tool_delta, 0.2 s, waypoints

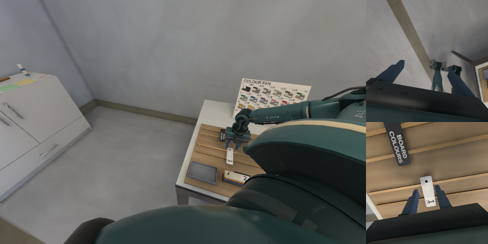R 270 545 415, 0 100 0, 97 0 -25, 41. L -493 212 33, 0 100 0, 82 0 57, 110. Base. Head -35 41. Camera 612, 0 66 75, 100 0 0

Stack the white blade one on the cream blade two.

R505501503500500505500 L500500500 B500500500
